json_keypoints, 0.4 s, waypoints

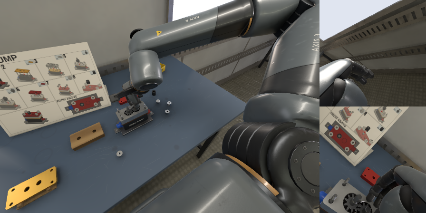R 449 -124 933, -1 0 -100, 100 2 -1, 18, tips 17 30 123, 25 64 124, 6 64 124, -13 40 67. L 312 566 1011, 0 1 -100, -70 -71 -1, 96, tips 17 13 122, 29 -106 123, 6 -107 125, -18 -107 121. Base. Camera 117 -41 1284, 57 -35 -74, -52 -85 0
{"right": {"points": [450.2, -124.3, 1052.7, 430.2, -124.8, 932.9, 468.2, -123.9, 932.6], "thumb": [16.7, 29.5, 123.2], "index": [25.0, 63.9, 124.5], "middle": [5.6, 64.0, 124.3], "ring": [-13.1, 40.2, 66.6]}, "left": {"points": [312.2, 565.4, 1131.1, 271.8, 525.1, 1010.6, 353.2, 607.9, 1011.6], "thumb": [16.9, 12.7, 122.0], "index": [29.1, -106.0, 123.5], "middle": [5.6, -106.9, 124.6], "ring": [-18.0, -107.0, 121.0]}, "base": [0.0, 0.0, 0.000]}

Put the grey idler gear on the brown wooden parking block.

{"right": {"points": [450.1, -124.3, 1039.1, 434.9, -124.4, 919.2, 464.2, -123.8, 919.1], "thumb": [16.7, 33.5, 123.2], "index": [25.0, 58.5, 124.5], "middle": [5.6, 58.7, 124.3], "ring": [-13.2, 40.5, 66.0]}, "left": {"points": [312.5, 565.1, 1131.1, 271.9, 525.1, 1010.6, 353.2, 607.7, 1011.6]}, "base": [0.0, 0.1, 0.001]}
